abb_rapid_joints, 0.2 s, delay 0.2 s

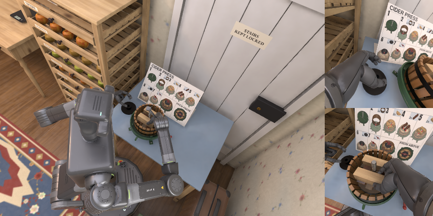R joints 67 0 -80 98 61 -68 60, 297 216 153, -47 20 -86, 69 69 -21, 16, tips 15 26 124, 15 69 125, 7 45 63, -10 43 56, -22 42 51. L joints -61 3 45 130 84 -23 18, 178 428 85, 71 -40 -57, -49 -87 0, 57, tips 14 -11 125, 24 -83 126, 6 -83 126, -10 -41 66, -22 -39 59. Torso joints 297. Base. Camera 124 -355 1225, 21 51 -83, 97 -19 13
T_ROB_R: MoveAbsJ [66.7,0.1,-79.5,97.5,61.3,-67.6,60.2], vmax, fine, tool0;
T_ROB_R: g_MoveTo 16.0;
T_ROB_R: Set_thumb [14.9,25.6,124.4];
T_ROB_R: Set_index [15.0,68.7,125.4];
T_ROB_R: Set_middle [6.7,44.5,62.7];
T_ROB_R: Set_ring [-10.0,43.4,56.1];
T_ROB_R: Set_little [-21.9,42.0,51.1];
T_ROB_L: MoveAbsJ [-61.4,3.5,44.7,129.6,84.3,-23.2,18.4], vmax, fine, tool0;
T_ROB_L: g_MoveTo 56.8;
T_ROB_L: Set_thumb [14.5,-11.2,124.8];
T_ROB_L: Set_index [23.8,-83.1,125.8];
T_ROB_L: Set_middle [6.1,-82.8,125.5];
T_ROB_L: Set_ring [-10.0,-40.7,66.1];
T_ROB_L: Set_little [-21.5,-38.8,59.5];
Set_torso [297.3];
Set_base [0.0,0.0,0.0];

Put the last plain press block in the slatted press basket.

T_ROB_R: MoveAbsJ [66.3,0.5,-80.0,98.0,59.5,-66.2,60.3], vmax, fine, tool0;
T_ROB_R: g_MoveTo 1.0;
T_ROB_R: Set_thumb [17.1,47.3,118.3];
T_ROB_R: Set_index [17.8,46.9,118.6];
T_ROB_R: Set_middle [6.7,44.6,62.6];
T_ROB_R: Set_ring [-10.1,43.6,56.0];
T_ROB_R: Set_little [-21.5,42.1,51.1];
T_ROB_L: g_MoveTo 57.1;
T_ROB_L: Set_thumb [14.6,-11.5,124.8];
T_ROB_L: Set_index [23.8,-82.7,125.8];
T_ROB_L: Set_middle [6.1,-83.0,125.6];
T_ROB_L: Set_ring [-10.0,-40.8,66.2];
T_ROB_L: Set_little [-21.1,-39.3,59.1];
